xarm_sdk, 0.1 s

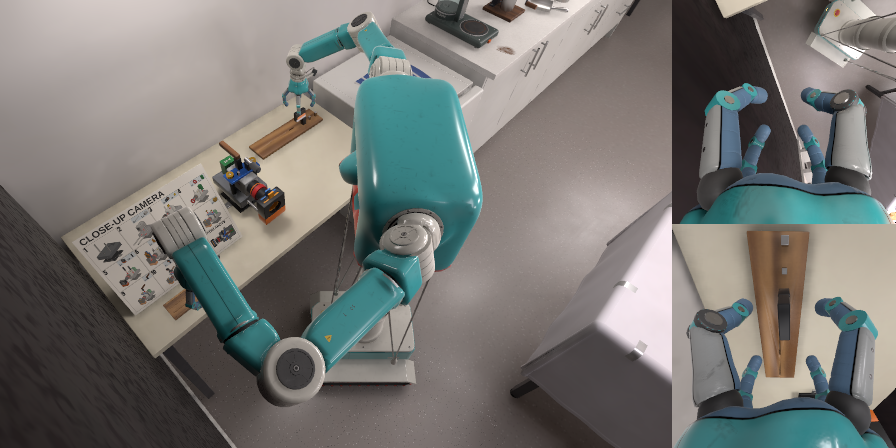R 298 -674 932, -1 -2 -100, -1 100 -2, 87, tips 0 -50 123, 50 0 124, 0 50 123, -50 0 123. L 442 300 1261, 0 0 -100, -29 -96 0, 53, tips 0 33 123, 33 0 123, 0 -33 123, -33 0 123. Base. Camera 213 676 2064, -4 -56 -83, -100 1 4
right.set_servo_cartesian([298.3, -673.6, 932.1, -179.1, -0.4, -179.3])
right.set_gripper_position(584)
right.move_thumb(0.0, -50.3, 123.5)
right.move_index(50.2, 0.0, 123.5)
right.move_middle(0.0, 49.7, 123.5)
right.move_ring(-49.6, 0.0, 123.4)
left.set_servo_cartesian([441.8, 300.3, 1260.8, -179.9, 0.2, -17.1])
left.set_gripper_position(358)
left.move_thumb(0.0, 33.1, 122.9)
left.move_index(32.7, 0.0, 122.8)
left.move_middle(0.0, -33.4, 123.2)
left.move_ring(-33.0, 0.0, 122.8)
base.move(0.0, 0.0, 0.0)

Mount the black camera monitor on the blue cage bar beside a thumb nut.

right.set_servo_cartesian([297.5, -673.6, 921.9, -179.0, -0.4, -179.4])
right.set_gripper_position(505)
right.move_thumb(0.0, -41.3, 123.5)
right.move_index(43.2, 0.0, 123.5)
right.move_middle(0.0, 41.7, 123.5)
right.move_ring(-41.6, 0.0, 123.4)
left.set_servo_cartesian([441.8, 300.2, 1260.8, -180.0, 0.2, -17.1])
left.set_gripper_position(357)
left.move_index(32.3, 0.0, 122.9)
left.move_middle(0.0, -33.3, 123.2)
left.move_ring(-32.9, 0.0, 122.8)
base.move(-0.2, 0.0, 0.0)
